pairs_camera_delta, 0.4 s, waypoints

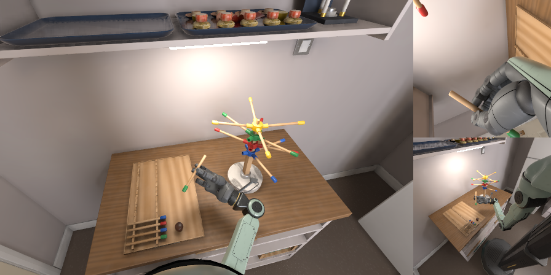R -33 126 704, -71 -53 -46, -48 -12 87, 5, tips 19 41 149, 31 65 149, 8 66 150, -13 52 67. Base. Head -11 43. Camera 821, 0 -73 -68

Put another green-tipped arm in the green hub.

position x=+76 y=-32 z=-13 rotation rx=-7.7 ry=-14.6 rz=+21.1 grip=-5 thumb thumb_x=+1 thumb_y=+12 thumb_z=-3 index index_x=-1 index_y=-5 index_z=-2 middle middle_x=-1 middle_y=-5 middle_z=-3 ring ring_x=+0 ring_y=+0 ring_z=+0
